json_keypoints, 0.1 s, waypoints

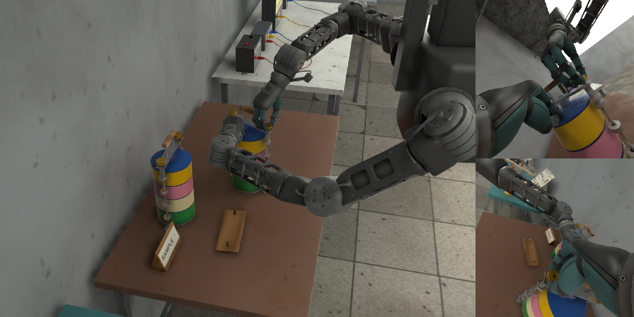R 448 -190 277, 0 0 -100, 73 68 0, 19, tips 15 30 124, 24 63 125, 6 65 126, -10 42 56. L 539 -188 236, -7 -68 -73, 7 73 -68, 0, tips 15 -46 120, 24 -49 125, 6 -51 126, -10 -41 63. Base. Camera 430 1193 1125, 7 -81 -58, -100 -8 -1
{"right": {"points": [448.3, -190.0, 396.6, 433.6, -203.4, 276.7, 462.1, -176.8, 276.5], "thumb": [14.7, 30.1, 123.8], "index": [24.1, 63.2, 124.9], "middle": [6.1, 64.9, 125.6], "ring": [-10.0, 42.3, 56.0]}, "left": {"points": [547.3, -106.1, 324.0, 540.2, -180.5, 229.5, 538.7, -195.0, 243.2], "thumb": [14.7, -46.0, 120.0], "index": [24.2, -48.9, 125.3], "middle": [6.1, -51.4, 126.0], "ring": [-10.2, -40.9, 62.6]}, "base": [0.0, 0.0, 0.000]}

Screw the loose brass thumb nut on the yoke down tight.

{"right": {"points": [447.3, -190.3, 396.6, 438.3, -200.4, 276.7, 456.1, -182.6, 276.5], "thumb": [14.7, 32.1, 123.3], "index": [24.1, 62.2, 125.0], "middle": [6.1, 64.0, 125.1], "ring": [-9.9, 42.4, 55.8]}, "left": {"points": [543.9, -106.9, 311.0, 536.2, -179.3, 215.1, 534.8, -194.1, 228.5], "thumb": [15.2, -41.7, 122.0], "index": [23.0, -44.8, 123.6], "middle": [5.5, -45.0, 123.7], "ring": [-10.2, -40.8, 62.0]}, "base": [0.0, -0.1, 0.000]}
